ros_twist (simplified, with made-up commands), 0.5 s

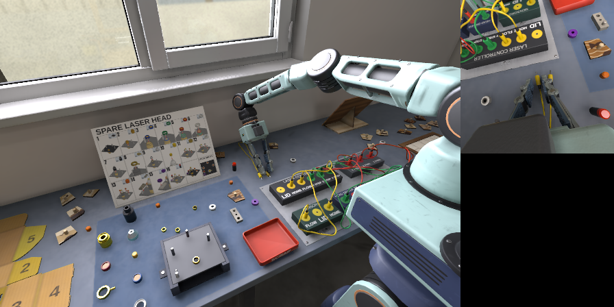R 500 103 21, -63 -3 -78, -5 100 0, 23. Base. Camera -100 497 587, 76 -31 -57, -40 -91 -4

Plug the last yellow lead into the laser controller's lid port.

twist: {linear: {x: 0.000, y: 0.000, z: -0.002}, angular: {x: 0.00, y: 0.00, z: 0.00}}
gripper: {position: 0.001}
cmd_vel: {linear: {x: 0.000, y: 0.000}, angular: {z: 0.000}}
